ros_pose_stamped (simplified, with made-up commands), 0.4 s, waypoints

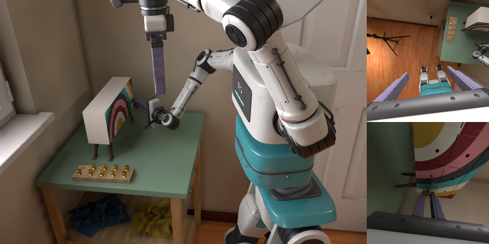R 476 -637 887, 57 -82 1, 0 0 100, 16. L 372 28 1275, 0 0 -100, 0 -100 0, 128. Base. Camera 386 891 1630, -7 -87 -49, -99 10 -4
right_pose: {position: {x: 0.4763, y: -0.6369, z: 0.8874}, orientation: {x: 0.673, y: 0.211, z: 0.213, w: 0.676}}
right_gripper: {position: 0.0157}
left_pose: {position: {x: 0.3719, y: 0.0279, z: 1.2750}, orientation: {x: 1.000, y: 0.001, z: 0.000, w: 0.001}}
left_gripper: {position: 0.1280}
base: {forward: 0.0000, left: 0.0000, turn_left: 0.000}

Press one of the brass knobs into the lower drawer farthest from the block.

right_pose: {position: {x: 0.4897, y: -0.6394, z: 0.8889}, orientation: {x: 0.673, y: 0.211, z: 0.213, w: 0.676}}
right_gripper: {position: 0.0000}
left_pose: {position: {x: 0.3719, y: 0.0279, z: 1.2751}, orientation: {x: 1.000, y: 0.001, z: 0.000, w: 0.001}}
